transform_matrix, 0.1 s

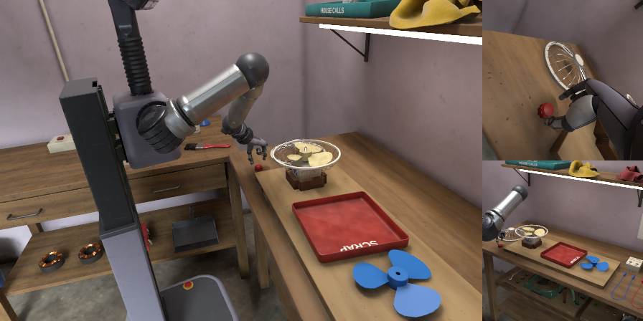R 420 39 46, 1 2 -100, 99 10 2, 27, tips 14 12 105, 13 65 106, 6 37 54, -8 36 48. Camera -14 -981 588, 30 85 -44, 92 -38 -9
matrix: -0.103 0.995 0.015 0.420 0.995 0.103 0.016 0.039 0.014 0.016 -1.000 0.046; gripper: 0.027; thumb: 0.014 0.012 0.105; index: 0.013 0.065 0.106; middle: 0.006 0.037 0.054; ring: -0.008 0.036 0.048

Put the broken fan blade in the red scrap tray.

matrix: 0.041 0.998 0.051 0.419 0.997 -0.044 0.059 0.039 0.061 0.049 -0.997 0.093; gripper: 0.035; thumb: 0.013 0.007 0.105; index: 0.013 0.071 0.106; middle: 0.005 0.037 0.061; ring: -0.008 0.034 0.054
